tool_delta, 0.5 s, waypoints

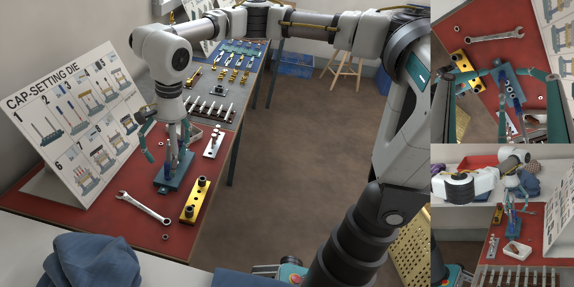R -74 521 597, 0 100 -1, -34 1 94, 74, tips 0 -43 199, 37 22 199, -38 22 199. Base. Camera 597, 6 60 80, 100 -9 0

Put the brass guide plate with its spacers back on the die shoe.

R492484434499500481499t500501501i500500500m500500500 B500500500
